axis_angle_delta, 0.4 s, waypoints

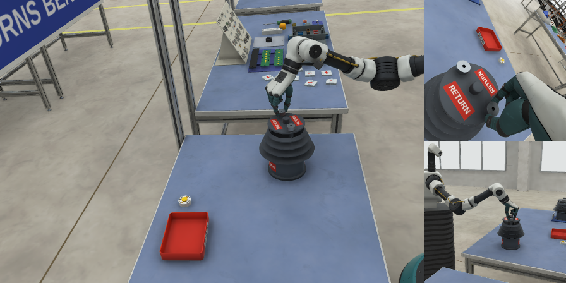R 531 -565 224, -1 -1 -100, 99 13 -1, 11, tips 15 29 124, 15 65 126, 7 45 63, -10 43 56, -22 42 51. Base. Camera 1222 418 923, -32 -77 -56, -88 46 -12

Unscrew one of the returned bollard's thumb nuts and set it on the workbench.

position: 0.0 0.0 0.0; rotation: 0.04 0.00 1.00 12.5; gripper: 0.0; thumb: 0.1 1.3 -0.4; index: 0.2 -1.6 -0.5; middle: 0.0 0.0 0.0; ring: 0.0 0.0 0.0; little: 0.1 -0.1 0.1
base: 0.0 0.0 0.0
